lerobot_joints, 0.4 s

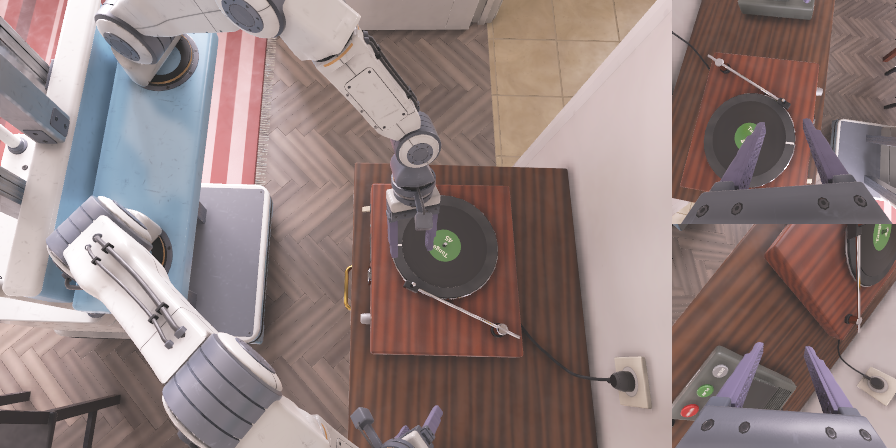R joints 39 55 85 -136 -41 161, 765 -431 134, 37 28 -88, 70 53 47, 60. L joints -25 46 92 43 32 93, 744 -126 187, 11 -45 -89, -97 -23 0, 55. Torso joints 793. Camera 619 -337 1045, -2 28 -96, 100 3 -1
{"right_j1.pos": 38.6, "right_j2.pos": 55.4, "right_j3.pos": 84.8, "right_j4.pos": -136.5, "right_j5.pos": -41.2, "right_j6.pos": 160.5, "right_grip.pos": 75, "left_j1.pos": -24.8, "left_j2.pos": 46.0, "left_j3.pos": 91.9, "left_j4.pos": 43.2, "left_j5.pos": 31.8, "left_j6.pos": 93.1, "left_grip.pos": 68, "t1.pos": 792.7}

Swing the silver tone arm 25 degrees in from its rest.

{"right_j1.pos": 38.6, "right_j2.pos": 55.4, "right_j3.pos": 84.8, "right_j4.pos": -136.5, "right_j5.pos": -41.2, "right_j6.pos": 160.6, "right_grip.pos": 75, "left_j1.pos": -20.4, "left_j2.pos": 34.2, "left_j3.pos": 106.6, "left_j4.pos": 41.2, "left_j5.pos": 25.9, "left_j6.pos": 102.2, "left_grip.pos": 74, "t1.pos": 792.6}
